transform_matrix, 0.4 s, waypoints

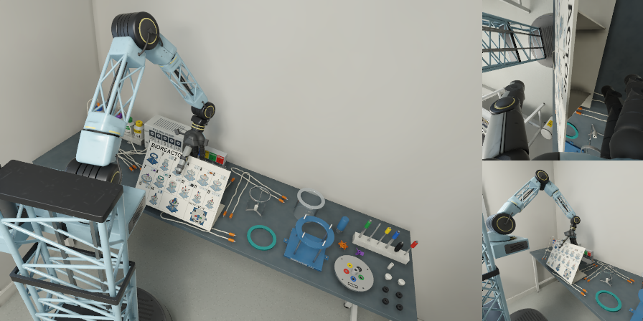R 522 -179 1031, -40 9 -91, 89 -19 -41, 151, tips 0 -87 178, 30 114 165, 0 88 179, -30 114 165. Base. Camera -588 -432 2015, 78 1 -62, 15 -97 17
matrix: 0.205 0.892 -0.403 0.522 0.979 -0.186 0.086 -0.179 0.002 -0.412 -0.911 1.031; gripper: 0.151; thumb: 0.000 -0.087 0.178; index: 0.030 0.114 0.165; middle: 0.000 0.088 0.179; ring: -0.030 0.114 0.165
base: 0.000 0.000 0.000

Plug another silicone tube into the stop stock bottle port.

matrix: 0.205 0.894 -0.398 0.528 0.979 -0.186 0.087 -0.180 0.003 -0.407 -0.913 1.043; thumb: 0.000 -0.087 0.176; index: 0.030 0.124 0.157; middle: 0.000 0.084 0.178; ring: -0.030 0.124 0.157
base: 0.000 0.000 -0.001
